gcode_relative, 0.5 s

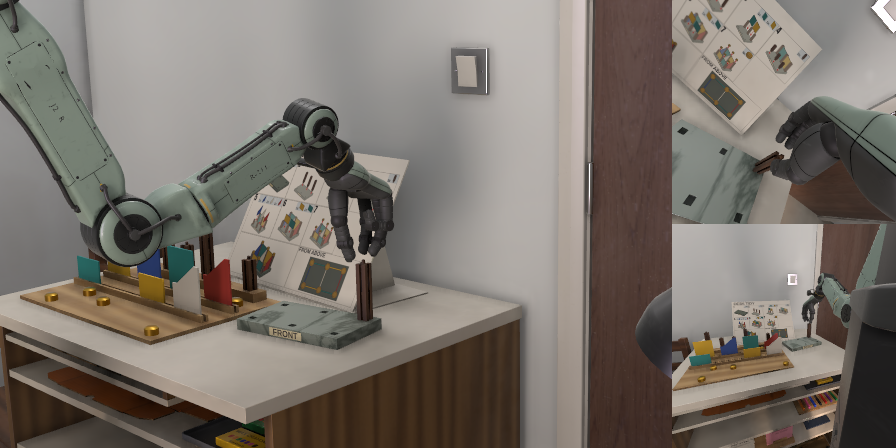R 591 315 146, 2 -1 -100, 70 71 1, 29, tips 19 32 149, 31 80 150, 8 81 150, -14 48 79. Base. Camera 451 -1491 581, 6 98 -21, 100 -6 -4

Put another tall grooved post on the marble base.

G91 G1 X-64.8 Y70.4 Z18.0 A0.2 B0.2 C-0.8 S29.8
